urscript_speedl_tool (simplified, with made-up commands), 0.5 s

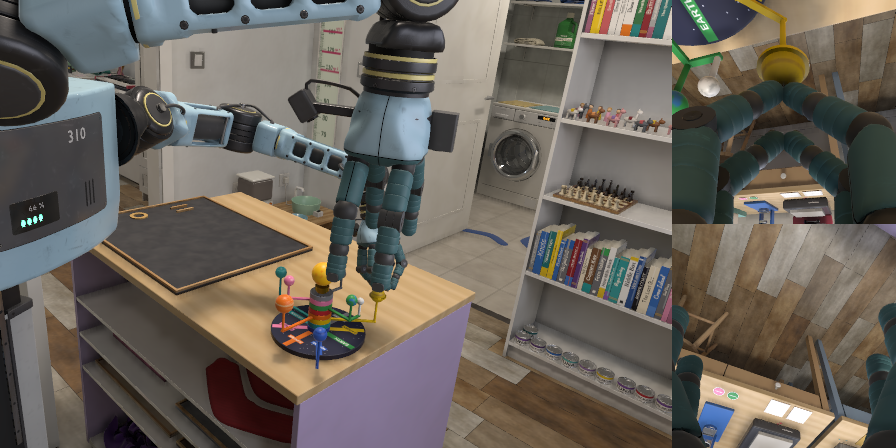R 54 184 453, 0 100 0, 29 0 96, 112, tips 19 -66 131, 19 66 131, -19 66 131, -19 -66 131. L 141 487 985, 22 92 -33, 85 -1 52, 0, tips 18 6 131, 19 -8 131, -19 -6 130, -19 6 130. Base. Camera 1400, 3 35 94, 100 -9 0

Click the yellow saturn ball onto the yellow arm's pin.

right: speedl(in_tool([0.000, 0.002, -0.001, 0.00, 0.00, 0.00]), a=5)
right: rq_move(0)
right: set_thumb([0.000, 0.000, 0.000])
right: set_index([0.000, 0.000, 0.000])
right: set_middle([0.000, 0.000, 0.000])
right: set_ring([0.000, 0.000, 0.000])
left: speedl(in_tool([-0.003, 0.002, -0.010, 0.00, 0.00, 0.00]), a=5)
left: rq_move(164)
left: set_thumb([-0.001, 0.058, 0.006])
left: set_index([0.000, -0.058, 0.008])
left: set_middle([0.000, -0.055, 0.006])
left: set_ring([0.000, 0.053, 0.006])
set_base([0.000, 0.000, 0.000])
